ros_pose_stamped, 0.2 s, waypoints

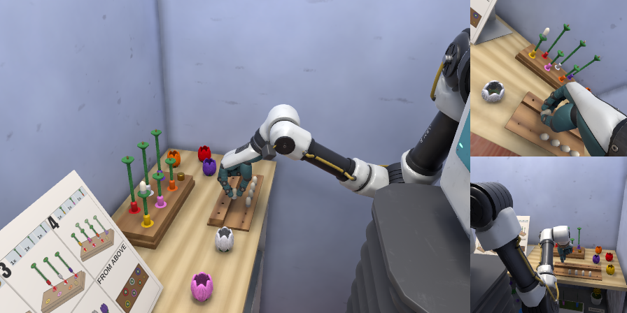R 431 -298 82, 0 0 -100, 100 -1 0, 7, tips 15 36 125, 24 56 126, 6 59 125, -10 41 61, -21 40 55. Base. Camera 292 452 597, 16 -86 -48, -98 -20 3
pose: {position: {x: 0.4312, y: -0.2975, z: 0.0817}, orientation: {x: 0.709, y: 0.705, z: 0.001, w: 0.002}}
gripper: {position: 0.0065}
thumb: {thumb_x: 0.0151, thumb_y: 0.0363, thumb_z: 0.1246}
index: {index_x: 0.0237, index_y: 0.0565, index_z: 0.1259}
middle: {middle_x: 0.0059, middle_y: 0.0591, middle_z: 0.1254}
ring: {ring_x: -0.0102, ring_y: 0.0408, ring_z: 0.0610}
little: {little_x: -0.0213, little_y: 0.0402, little_z: 0.0555}
base: {forward: 0.0000, left: 0.0000, turn_left: 0.000}

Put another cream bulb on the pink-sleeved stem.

pose: {position: {x: 0.4768, y: -0.2879, z: 0.1080}, orientation: {x: 0.712, y: 0.702, z: 0.001, w: 0.001}}
gripper: {position: 0.0000}
thumb: {thumb_x: 0.0158, thumb_y: 0.0411, thumb_z: 0.1233}
index: {index_x: 0.0234, index_y: 0.0542, index_z: 0.1252}
middle: {middle_x: 0.0059, middle_y: 0.0577, middle_z: 0.1248}
ring: {ring_x: -0.0104, ring_y: 0.0410, ring_z: 0.0607}
little: {little_x: -0.0209, little_y: 0.0402, little_z: 0.0556}
